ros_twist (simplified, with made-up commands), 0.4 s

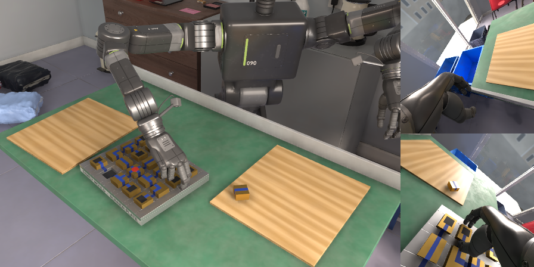R 570 -337 43, 0 0 -100, 78 63 0, 40, tips 15 19 124, 24 74 125, 6 74 125, -10 43 56, -22 42 51. L 524 251 141, 0 0 -100, -100 2 0, 38, tips 15 -20 124, 24 -73 126, 6 -73 126, -10 -40 66, -22 -39 60. Base. Camera 1321 -334 704, -82 7 -57, 9 100 0

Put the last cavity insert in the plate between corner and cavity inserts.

right_twist: {linear: {x: 0.008, y: 0.026, z: 0.063}, angular: {x: 0.00, y: -0.01, z: -0.11}}
right_gripper: {position: 0.043}
right_thumb: {thumb_x: 0.000, thumb_y: 0.000, thumb_z: 0.000}
right_index: {index_x: 0.002, index_y: -0.002, index_z: 0.000}
right_middle: {middle_x: 0.000, middle_y: 0.000, middle_z: 0.000}
right_ring: {ring_x: 0.000, ring_y: 0.000, ring_z: 0.000}
right_little: {little_x: 0.000, little_y: 0.000, little_z: 0.000}
left_twist: {linear: {x: 0.000, y: -0.001, z: 0.000}, angular: {x: 0.00, y: 0.00, z: 0.00}}
left_gripper: {position: 0.038}
left_thumb: {thumb_x: 0.000, thumb_y: 0.000, thumb_z: 0.000}
left_index: {index_x: 0.000, index_y: 0.000, index_z: 0.000}
left_middle: {middle_x: 0.000, middle_y: 0.000, middle_z: 0.000}
left_ring: {ring_x: 0.000, ring_y: 0.000, ring_z: 0.000}
left_little: {little_x: 0.000, little_y: 0.000, little_z: 0.000}
cmd_vel: {linear: {x: 0.000, y: 0.000}, angular: {z: 0.000}}
